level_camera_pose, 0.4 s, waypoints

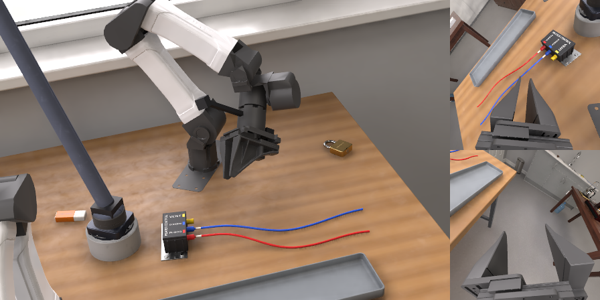R -167 793 667, 90 36 23, 41 -60 -69, 75. L -64 811 1192, -13 59 -80, -64 56 52, 16. Camera 912, -5 54 84, 100 9 0
R458698417590536523541440431075 L484703548487559420436556552016

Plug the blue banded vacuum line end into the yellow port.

L474709540480576438478558578016
